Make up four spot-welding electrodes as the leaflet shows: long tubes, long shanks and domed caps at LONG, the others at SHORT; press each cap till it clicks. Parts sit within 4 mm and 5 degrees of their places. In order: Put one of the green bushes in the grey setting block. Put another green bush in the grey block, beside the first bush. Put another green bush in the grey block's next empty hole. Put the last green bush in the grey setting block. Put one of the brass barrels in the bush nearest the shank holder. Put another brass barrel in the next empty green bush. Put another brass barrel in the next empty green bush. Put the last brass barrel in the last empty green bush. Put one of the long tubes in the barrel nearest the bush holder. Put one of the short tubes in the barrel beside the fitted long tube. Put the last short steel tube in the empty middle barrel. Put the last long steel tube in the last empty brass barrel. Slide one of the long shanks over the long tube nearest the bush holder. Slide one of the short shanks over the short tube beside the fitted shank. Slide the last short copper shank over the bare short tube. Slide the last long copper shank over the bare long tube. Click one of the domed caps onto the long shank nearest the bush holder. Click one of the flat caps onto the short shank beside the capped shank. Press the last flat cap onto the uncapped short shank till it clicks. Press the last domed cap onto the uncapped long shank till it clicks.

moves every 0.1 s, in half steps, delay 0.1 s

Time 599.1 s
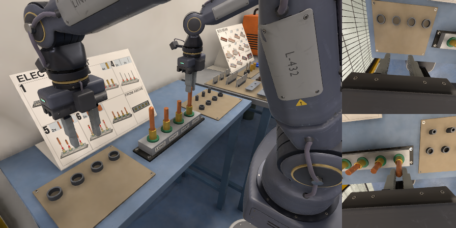C530 R518577429500600499563500578015e588484426 L453568341500600500563500578041e520483308

hold
R504498499
hold
R503498500500500500513
hold
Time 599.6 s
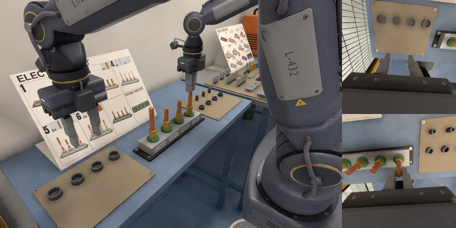C530 R518577429500600500563500578015e589484426 L453568340500600500563500578041e520483308

hold
hold
hold
hold
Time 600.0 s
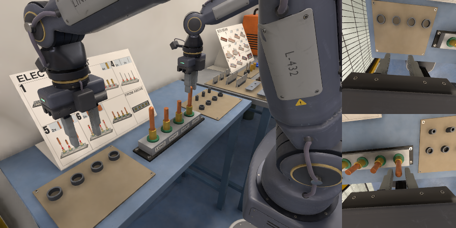C530 R518577429500600500563500578028e589484426 L453568340500600500563500578041e520483308

R503496500
R503480500
R503460500
R512442503
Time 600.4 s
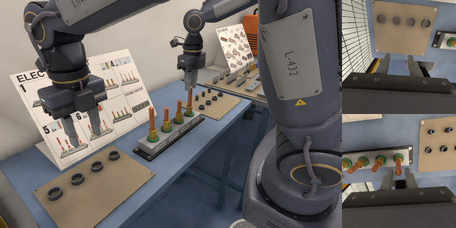C530 R518573429500600500563500578028e590483425 L453568341500600500563500578041e520483308

R527432512
R554442527
R579458540
R594474546
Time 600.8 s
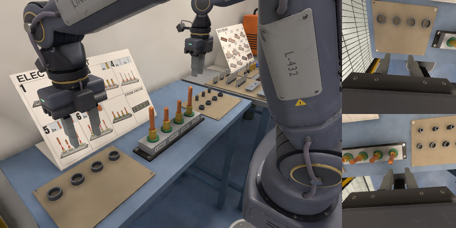C530 R526561433500600500563500578028e599480426 L453568340500600500563500578041e520483308

R590482544
R573488535
R547494522
R524498512
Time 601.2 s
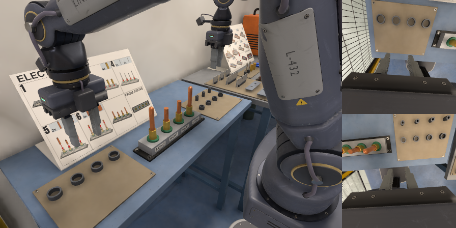C530 R544558442500600499563501578028e618476427 L454568341500600500563500578041e520483308

R510500503
hold
hold
hold
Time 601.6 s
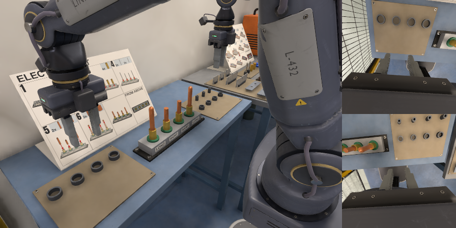C530 R545558442500600500563500578028e618476427 L453568341500600500563500578041e520483308

hold
R502498499
hold
hold
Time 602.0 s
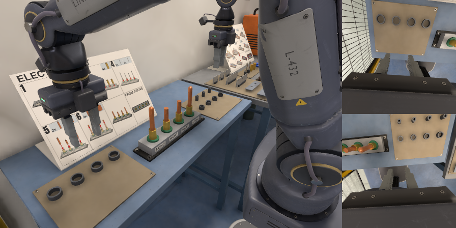C530 R545558442500600500563500578028e618476427 L453568341500600500563500578041e520483308

R502500499
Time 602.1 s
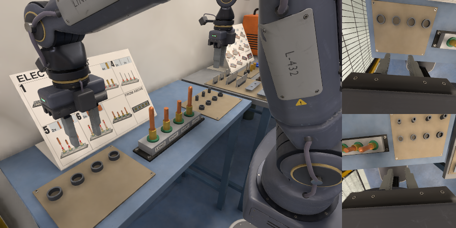C530 R545558442500600500563500578028e618476427 L453568341500600500563500578041e520483308

done
